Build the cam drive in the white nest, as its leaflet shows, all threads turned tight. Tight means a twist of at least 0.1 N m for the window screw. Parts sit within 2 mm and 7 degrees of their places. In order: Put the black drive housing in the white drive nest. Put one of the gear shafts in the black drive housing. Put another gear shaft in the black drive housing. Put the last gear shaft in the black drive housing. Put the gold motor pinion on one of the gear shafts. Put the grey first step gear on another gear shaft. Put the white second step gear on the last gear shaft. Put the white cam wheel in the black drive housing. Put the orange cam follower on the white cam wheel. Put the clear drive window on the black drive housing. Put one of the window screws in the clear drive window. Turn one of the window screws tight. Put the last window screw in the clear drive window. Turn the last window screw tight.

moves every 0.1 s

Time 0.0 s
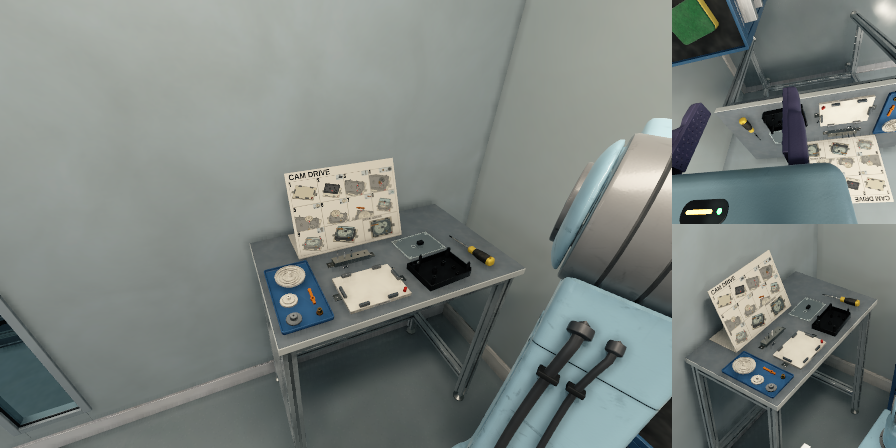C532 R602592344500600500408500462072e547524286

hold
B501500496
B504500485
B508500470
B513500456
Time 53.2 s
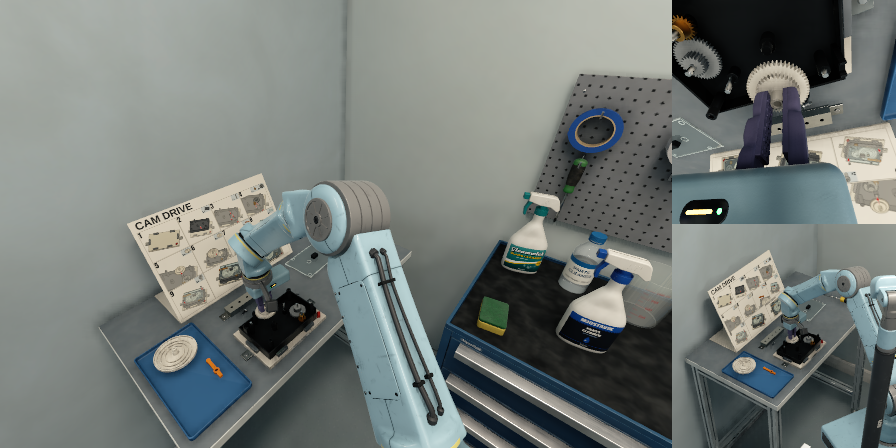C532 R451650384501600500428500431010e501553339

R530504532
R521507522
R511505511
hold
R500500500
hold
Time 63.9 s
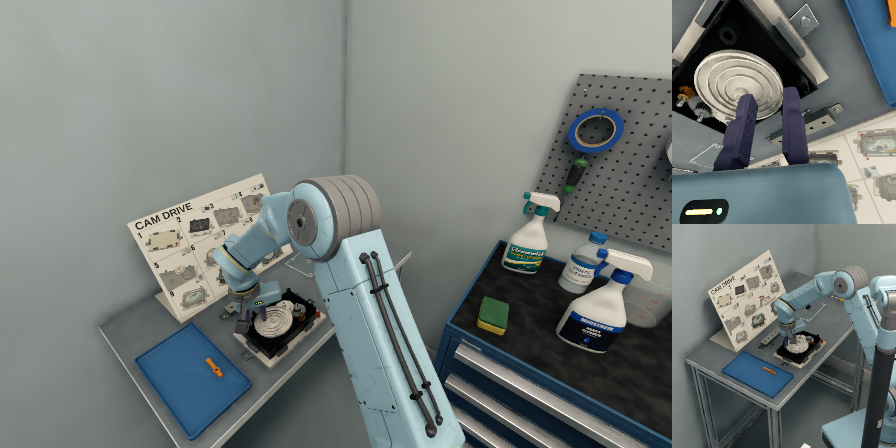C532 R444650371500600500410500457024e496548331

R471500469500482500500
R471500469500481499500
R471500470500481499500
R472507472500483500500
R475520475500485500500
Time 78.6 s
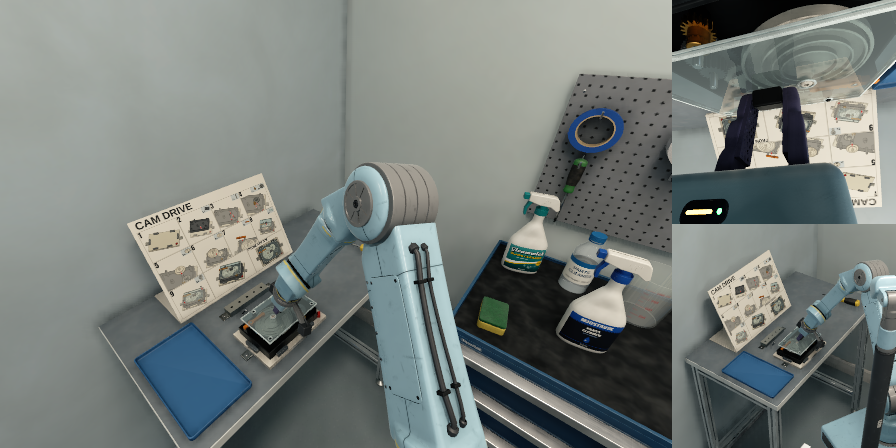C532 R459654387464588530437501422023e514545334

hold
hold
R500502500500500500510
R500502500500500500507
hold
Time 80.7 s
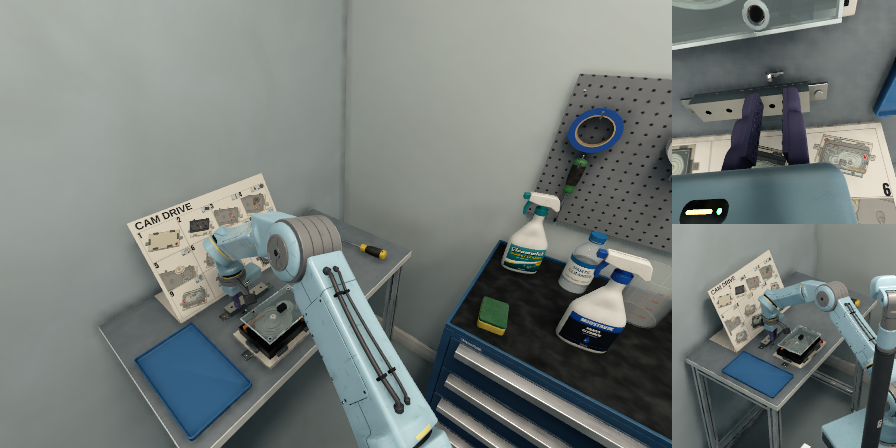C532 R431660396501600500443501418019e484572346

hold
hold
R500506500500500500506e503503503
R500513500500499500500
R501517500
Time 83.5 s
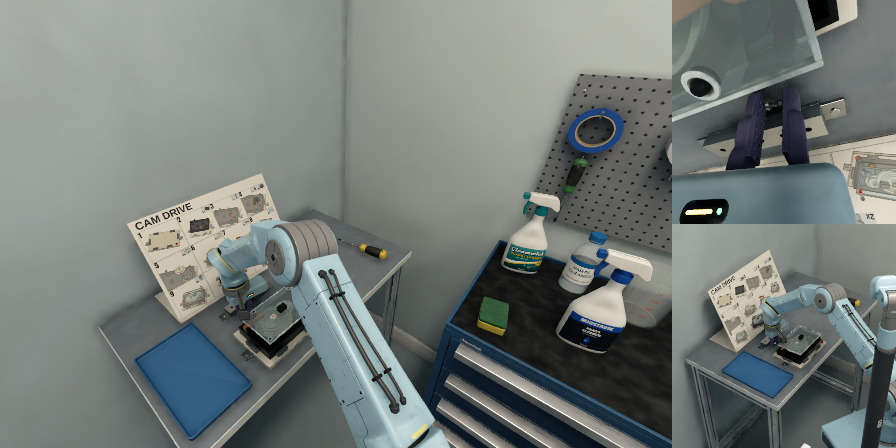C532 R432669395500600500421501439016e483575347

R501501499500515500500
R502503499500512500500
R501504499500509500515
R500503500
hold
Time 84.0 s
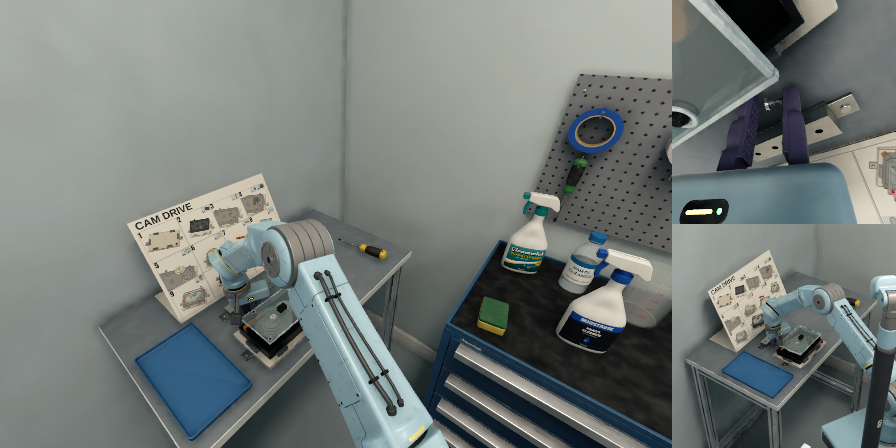C532 R432670395500600500410501456022e481574346

hold
hold
hold
hold
R500498500
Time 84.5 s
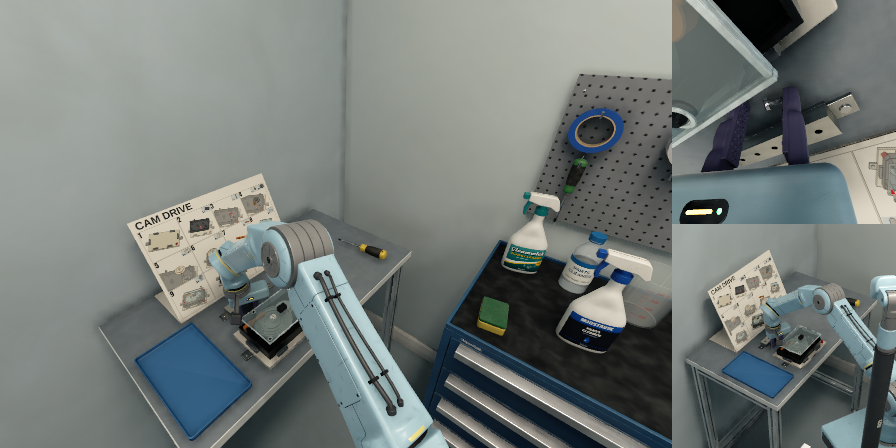C532 R432670395500600500410501455031e481574346

R500488500
R499475499
R499462499500499500500
R500457500499495500487
R502466501499485500500
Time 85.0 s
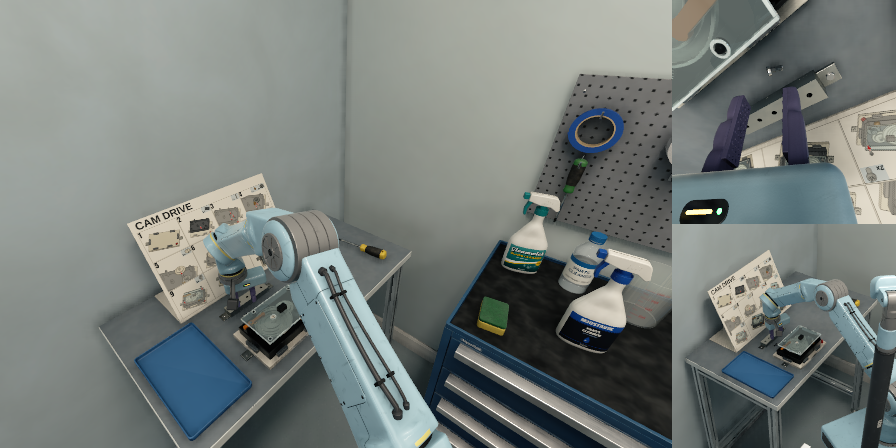C532 R432655395500600500412500453029e484567343

R503481502498476500500
R502493502497470501500
R503498502498467501500
R504500502498466501500
R503500502497466501500
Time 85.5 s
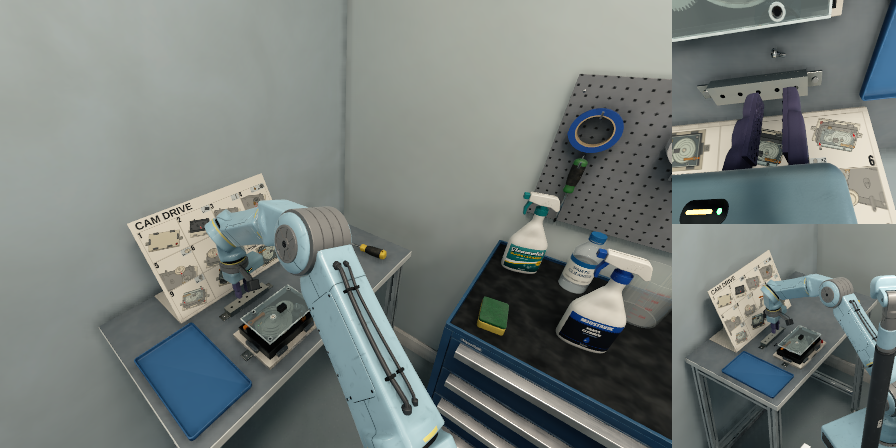C532 R434650395500600496450497413018e488567345

R503501502497466501500
R503500501498466501500e508507509
R504500501498466501500
R505502503498467501500
R503508502498469501500
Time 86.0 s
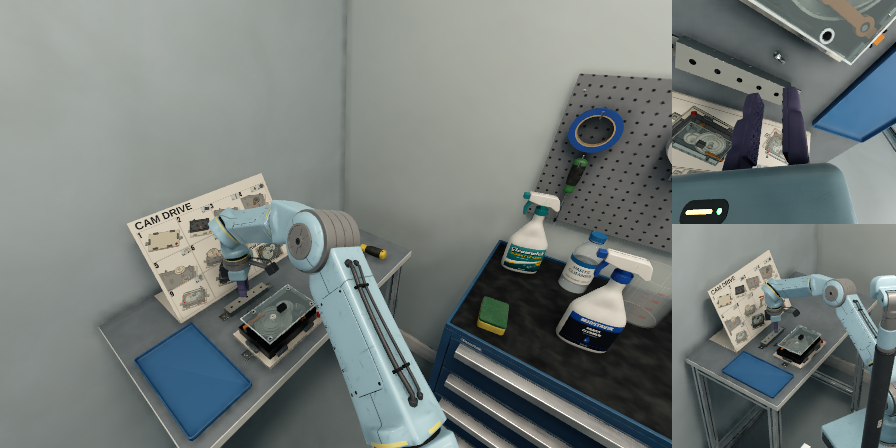C532 R435650396502600492506492401018e492571350

R503516501498474500500
R501522501499484500500
R500523500500493500500
R500516500
hold
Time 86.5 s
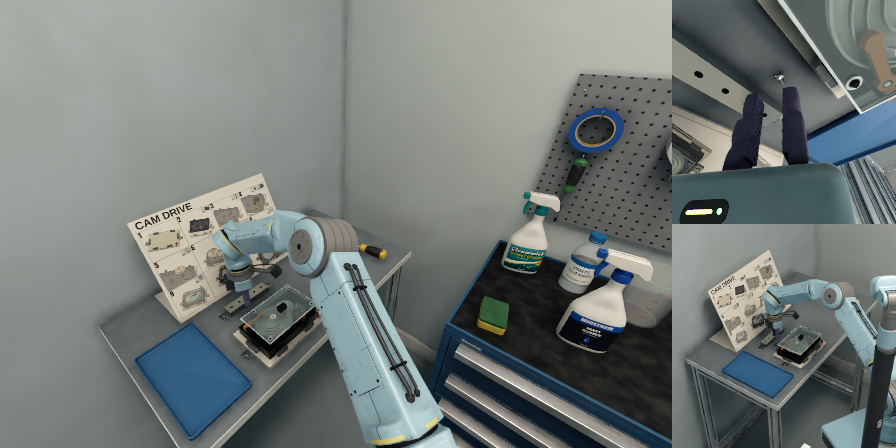C532 R436660397505599491539490408018e492577353

hold
hold
R501508498500500500496
R501515497
R500518498
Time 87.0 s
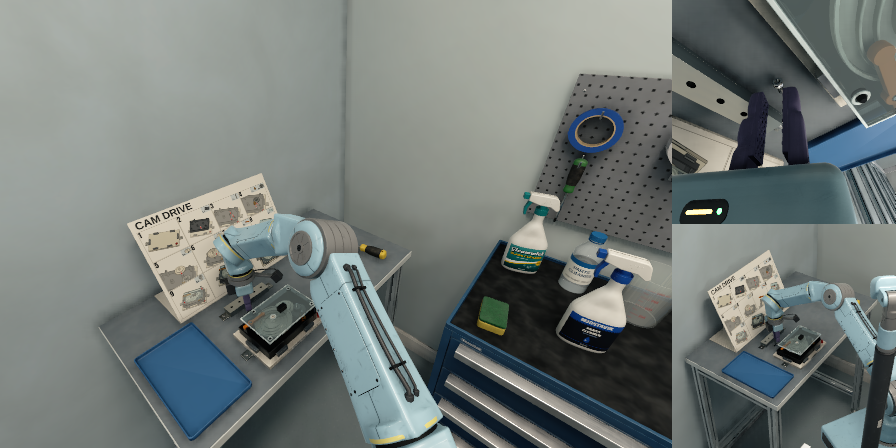C532 R436663396505599491538490408014e491578354

R500516498
R500512498
R501509499
R500507500
R500505501
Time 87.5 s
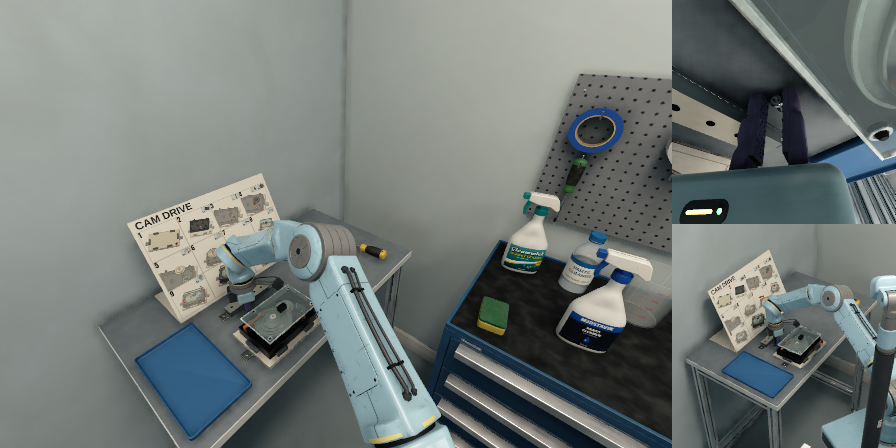C532 R436670396505599491538490408014e491580355

hold
R500502500
R500502500499499500486
hold
hold
R500502499500500500500
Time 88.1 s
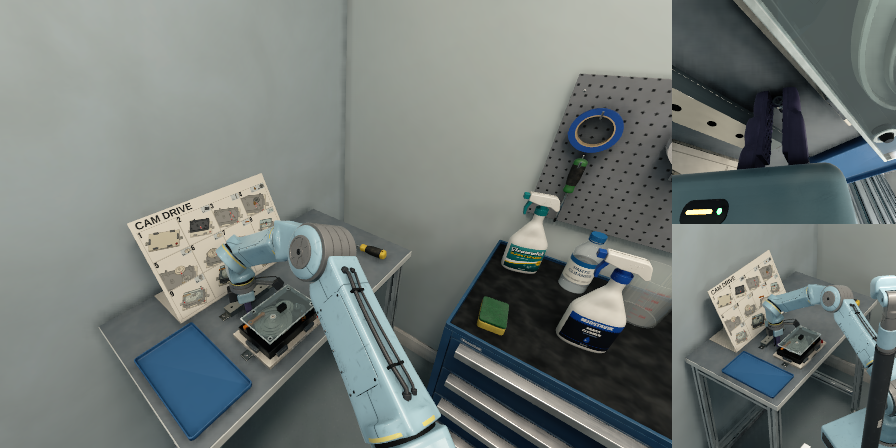C532 R436670396504599491539490409010e491581355

hold
hold
R500493499
R500482499
R500468500
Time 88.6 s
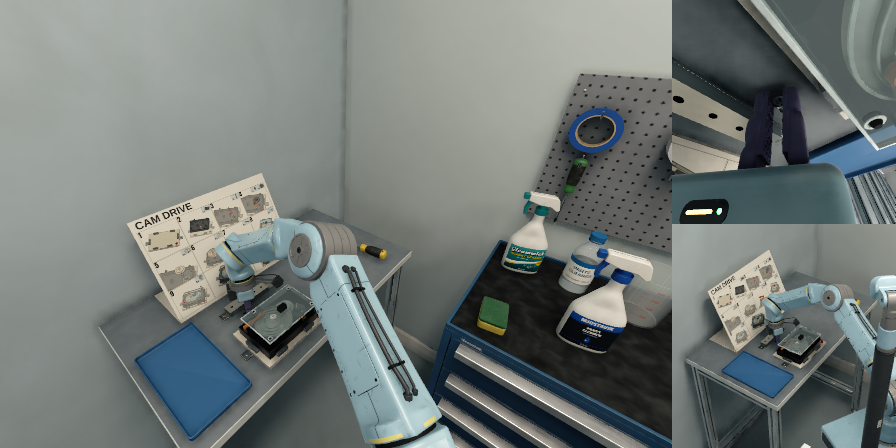C532 R436668396504599491539490409009e491579354

R501462499501500499500
R506463494504499493500
R511470487508497485500
R514482481513496479500e482475473
R518492477516495475500
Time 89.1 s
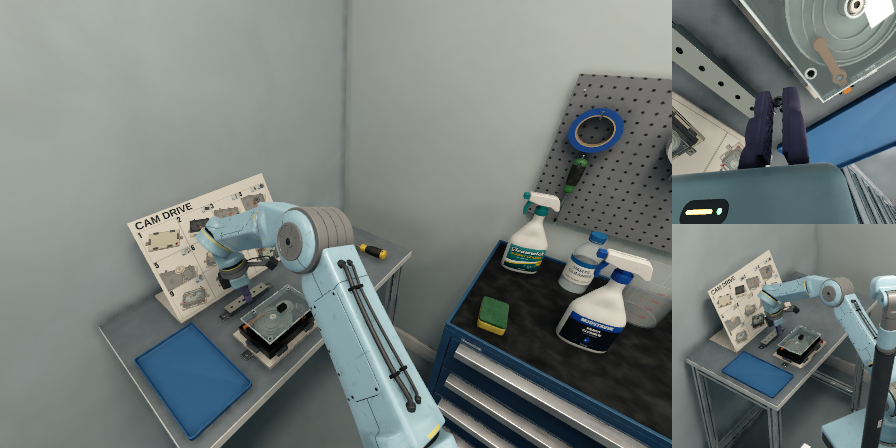C532 R441650391523597503540493409009e488566344

R519496476516494473500
R519496476516494472500
R518496477517495473500
R518496476517495473500
R518494475517494472500
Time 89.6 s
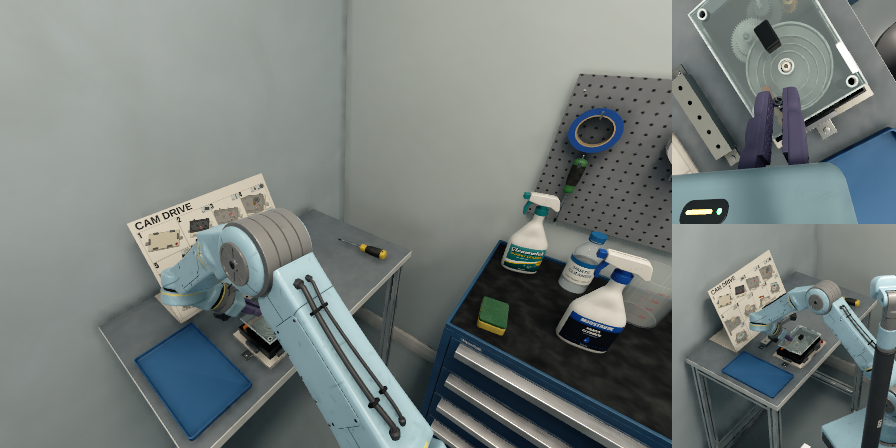C532 R451647378563570534548499412009e472560327

R517494475516494472500
R516495475516494473500
R515498477516495475500
R511507483512496481500
R505514490506498489500
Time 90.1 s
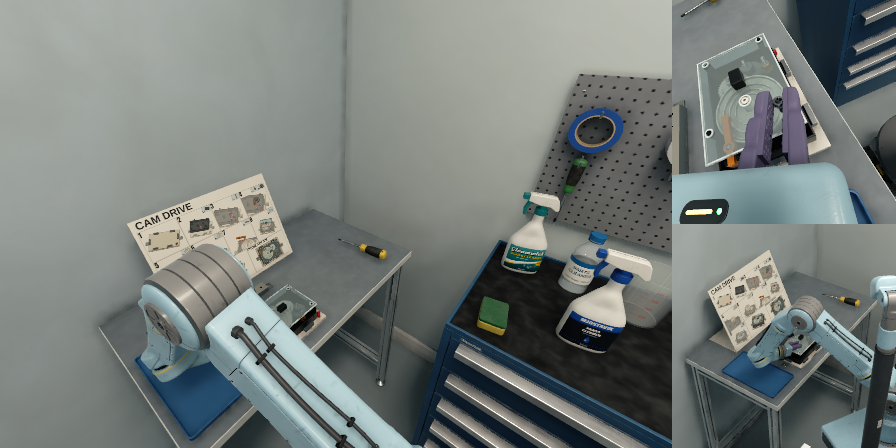C532 R459646366580524554556500417009e456566313

R502511496502499495500
hold
hold
hold
R501503501
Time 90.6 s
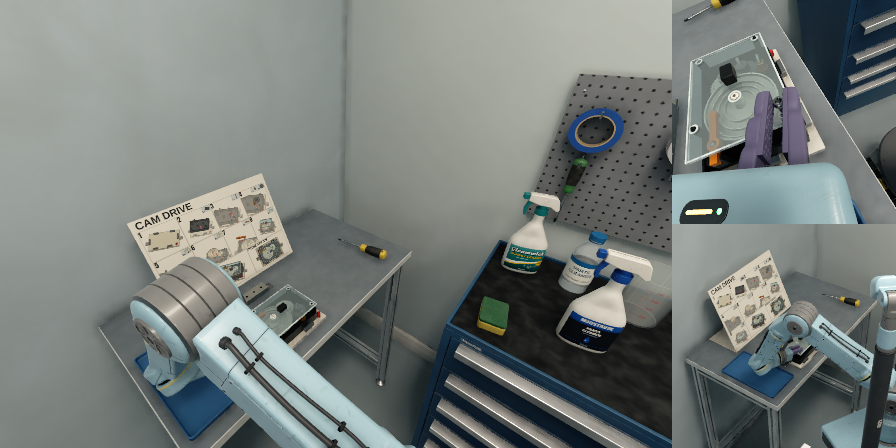C532 R460648365581520556557499418009e454569312

R501506501
R500506501
R500504501e500504505
R500504500
R500504500
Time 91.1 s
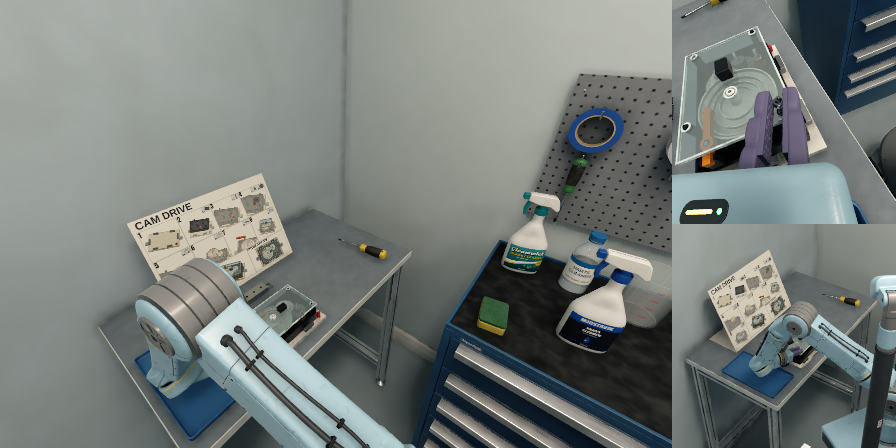C532 R460651366581520555557499418009e453571313

R500504500
R500503500
R500502500
hold
hold
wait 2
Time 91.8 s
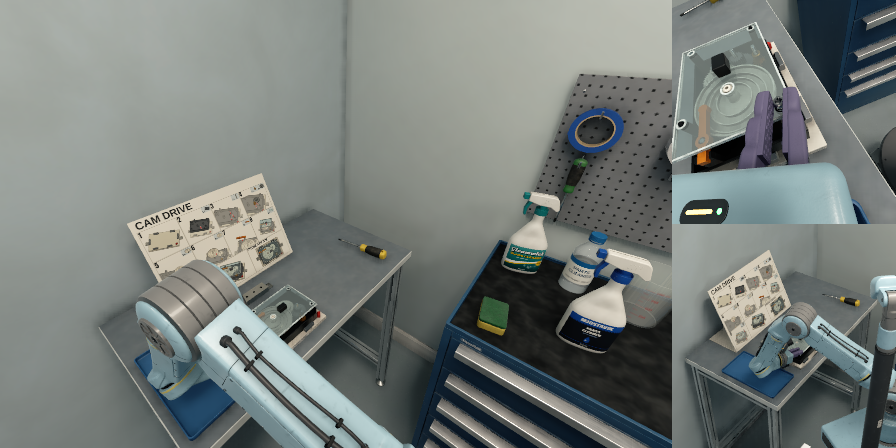C532 R460652366581520556557499418009e453572314

R500501500500500500510
hold
R500501500
hold
hold
R501500499
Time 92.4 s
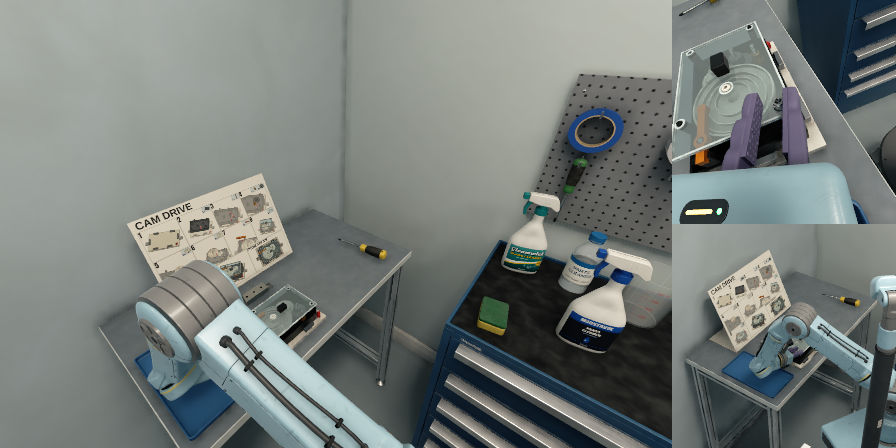C532 R460653365581520555557499418019e453572314

R501498498
R501493498499500501500
R500489499498500503500
R500492499493500511500
R499497499488500518500
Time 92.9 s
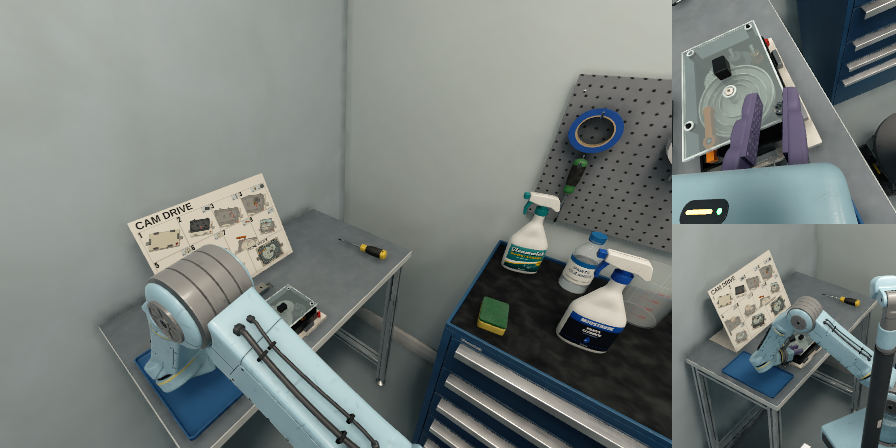C532 R460650365579528554557499418019e457566314

R500499499485501521500
R498500499485501522500
R499500499485500523500
R500499500485500523500
R500500500485500523500e544480515
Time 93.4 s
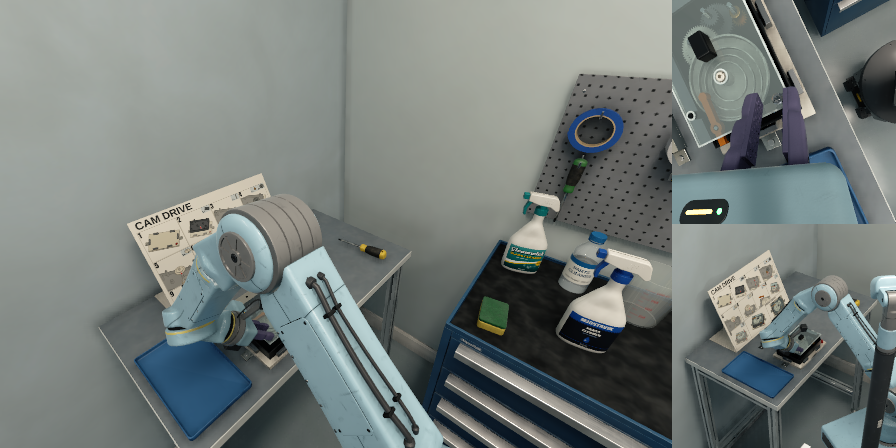C532 R459649364556574537557499418019e478551321

R499500500485500523500
R501500500485500522500
R500501500484500523500
R500502500484500523500
R501502500485500522500
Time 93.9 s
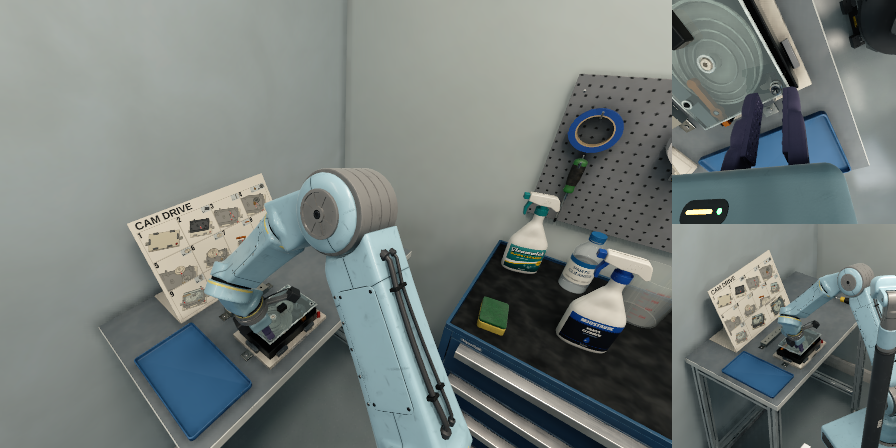C532 R459650364519597512557499418019e501544328

R500504500487500519500
R500507501489500515500
R500510501494500509500
R501512500
R500508499499500501500
